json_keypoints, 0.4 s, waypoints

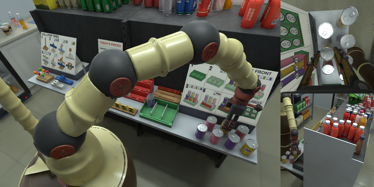R 703 -288 963, 0 0 -100, -95 -31 -1, 51. Base. Camera 39 -335 1702, 48 54 -69, 70 -71 -6
{"arm": {"points": [702.3, -288.2, 1083.5, 736.5, -276.8, 963.6, 669.3, -298.9, 963.3]}, "base": [0.0, 0.0, 0.000]}

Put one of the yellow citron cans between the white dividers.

{"arm": {"points": [696.8, -271.1, 1166.2, 728.4, -261.5, 1046.4, 666.5, -280.0, 1046.0]}}
